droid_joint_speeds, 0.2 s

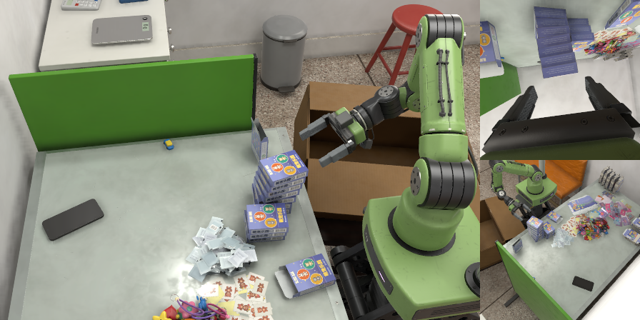R joints 102 52 -4 129 -67 26 -103, 206 -261 941, 90 22 -38, -24 97 0, 94. Torso joints 196. Camera 545 588 1836, -12 -68 -73, -99 16 1

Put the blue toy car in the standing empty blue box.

[0.01, -0.02, -0.01, 0.06, 0.00, -0.01, -0.05, 0.00, 0.000]
